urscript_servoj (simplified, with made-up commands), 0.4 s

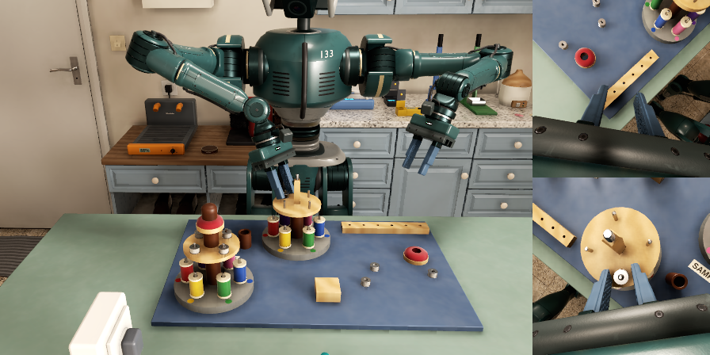R joints 111 34 -122 122 -104 44 44, 417 -54 137, 28 32 -90, 76 -65 0, 29. L joints 122 84 -122 129 -81 61 -13, 384 264 189, 27 -38 -88, -82 -57 0, 38. Torso joints 472. Base. Camera 1435 -66 643, -91 -3 -42, -3 100 -1
right: servoj([1.9370, 0.5915, -2.1261, 2.1325, -1.8186, 0.7766, 0.7662])
right: rq_move(187)
left: servoj([2.1302, 1.4691, -2.1324, 2.2435, -1.4216, 1.0573, -0.2335])
left: rq_move(166)
set_torso([0.472])
set_base([0.000, 0.000, 0.0000])

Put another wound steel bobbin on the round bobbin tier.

right: servoj([1.9707, 0.5895, -2.1277, 2.1381, -1.7811, 0.7756, 0.7560])
right: rq_move(184)
left: servoj([2.1297, 1.4701, -2.1329, 2.2444, -1.4228, 1.0567, -0.2335])
set_base([0.000, 0.000, -0.0002])
